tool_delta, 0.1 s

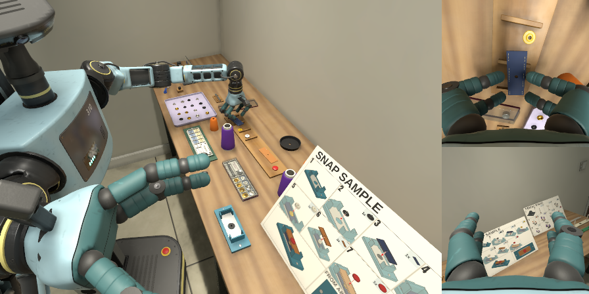R -33 211 122, 100 7 3, 2 22 -97, 112, tips 19 -66 131, 19 66 131, -19 66 131, -19 -66 131. L 38 670 963, 0 100 0, -85 0 -53, 28, tips 19 22 109, 19 -22 109, -19 -22 109, -19 22 109. Base. Camera 703, -3 66 75, 100 4 0

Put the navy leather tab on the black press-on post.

R500500500500500500500 L499501507500500501501t500500500i500500500m500500500r500500500 B500500500
